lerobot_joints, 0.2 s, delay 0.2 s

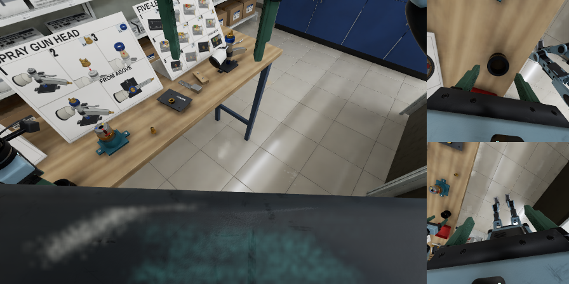R joints 119 7 -66 91 108 -115 91, 365 7 393, 0 0 -100, 0 -100 0, 110. L joints -29 73 37 130 -103 94 -1, 268 452 86, 0 0 -100, -50 -87 1, 76. Torso joints 496. Base. Camera 111 3 529, 56 2 -83, 4 -100 0
{"right_j1.pos": 118.6, "right_j2.pos": 7.4, "right_j3.pos": -65.7, "right_j4.pos": 90.5, "right_j5.pos": 107.8, "right_j6.pos": -115.2, "right_j7.pos": 90.5, "right_grip.pos": 100, "left_j1.pos": -29.0, "left_j2.pos": 73.0, "left_j3.pos": 36.8, "left_j4.pos": 130.0, "left_j5.pos": -103.2, "left_j6.pos": 93.6, "left_j7.pos": -1.2, "left_grip.pos": 69, "t1.pos": 496.4, "forward.pos": 0.0, "left.pos": 0.0, "turn_left.pos": 0.0}

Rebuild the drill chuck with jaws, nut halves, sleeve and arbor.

{"right_j1.pos": 118.5, "right_j2.pos": 7.4, "right_j3.pos": -65.7, "right_j4.pos": 90.5, "right_j5.pos": 107.8, "right_j6.pos": -115.1, "right_j7.pos": 90.4, "right_grip.pos": 100, "left_j1.pos": -29.8, "left_j2.pos": 73.1, "left_j3.pos": 36.3, "left_j4.pos": 129.7, "left_j5.pos": -103.9, "left_j6.pos": 92.7, "left_j7.pos": -1.2, "left_grip.pos": 69, "t1.pos": 496.8, "forward.pos": 0.0, "left.pos": 0.1, "turn_left.pos": 0.0}
